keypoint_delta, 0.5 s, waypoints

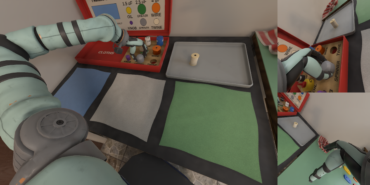R 354 112 51, 0 100 0, 34 0 94, 81, tips 13 -10 103, 18 89 104, 3 90 105. L -64 342 428, 0 100 0, -88 0 -48, 31, tips 13 -16 104, 18 -59 105, 3 -59 105. Base. Head 38 42. Camera 385, -17 83 54, 98 20 0

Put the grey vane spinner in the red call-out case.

R500500500500500500500500500 L500506500513501507487501493t501483496i499511497m500506498 E501499
